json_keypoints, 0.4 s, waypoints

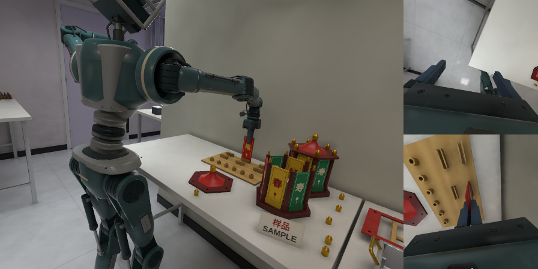R 617 -316 139, 1 0 -100, 99 -15 1, 4. L 379 388 380, 1 -1 -100, 0 -100 1, 110. Base. Camera -457 -720 463, 80 54 -27, 58 -81 9
{"right": {"points": [616.4, -315.9, 258.8, 605.4, -314.1, 138.7, 628.9, -317.6, 138.9]}, "left": {"points": [377.4, 389.1, 500.4, 378.7, 323.0, 381.0, 378.7, 453.0, 379.8]}, "base": [0.0, 0.0, 0.000]}

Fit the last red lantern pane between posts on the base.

{"right": {"points": [615.7, -315.7, 272.8, 606.7, -314.2, 152.7, 626.5, -317.1, 152.8]}}
